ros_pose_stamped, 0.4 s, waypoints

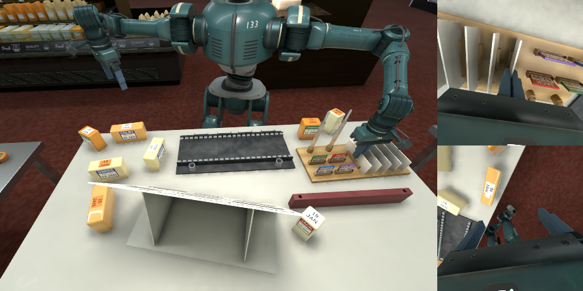R 300 -422 233, 0 1 -100, -56 -83 -1, 110. L 340 500 49, 0 0 -100, 29 -96 0, 2. Base. Camera 894 108 595, -67 -15 -73, -20 98 -2
right_pose: {position: {x: 0.2996, y: -0.4217, z: 0.2329}, orientation: {x: -0.956, y: 0.292, z: 0.002, w: 0.005}}
right_gripper: {position: 0.1100}
left_pose: {position: {x: 0.3402, y: 0.4997, z: 0.0493}, orientation: {x: -0.989, y: -0.145, z: -0.002, w: 0.002}}
left_gripper: {position: 0.0023}
base: {forward: 0.0000, left: 0.0000, turn_left: 0.000}

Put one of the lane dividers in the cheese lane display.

right_pose: {position: {x: 0.2997, y: -0.4213, z: 0.2331}, orientation: {x: -0.956, y: 0.292, z: 0.002, w: 0.005}}
left_pose: {position: {x: 0.3457, y: 0.4937, z: 0.0892}, orientation: {x: -0.990, y: -0.141, z: 0.002, w: 0.005}}
left_gripper: {position: 0.0000}
base: {forward: -0.0002, left: -0.0002, turn_left: 0.000}
